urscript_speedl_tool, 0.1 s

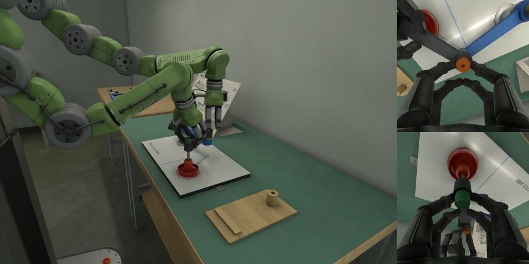R -11 330 734, 18 93 32, -86 -1 51, 19, tips 19 -17 147, 18 18 147, -18 15 146, -18 -14 146. L 61 314 829, 0 100 0, -1 0 100, 19, tips 19 18 147, 18 -18 146, -18 -6 142, -18 6 142. Base. Camera 461, 1 38 93, 100 -2 0

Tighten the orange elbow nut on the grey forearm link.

speedl(in_tool([0.000, 0.000, 0.000, 0.00, 0.00, 0.00]), a=5) # right
rq_move(246) # right
set_thumb([0.000, 0.000, 0.000]) # right
set_index([0.000, 0.000, 0.000]) # right
set_middle([0.000, 0.000, 0.000]) # right
set_ring([0.000, 0.000, 0.000]) # right
speedl(in_tool([0.003, -0.040, -0.002, 0.01, -0.07, 2.26]), a=5) # left
rq_move(245) # left
set_thumb([0.000, 0.009, 0.001]) # left
set_index([0.000, -0.011, 0.000]) # left
set_middle([0.000, -0.020, 0.000]) # left
set_ring([0.000, 0.020, 0.000]) # left
set_base([0.000, 0.000, 0.00])
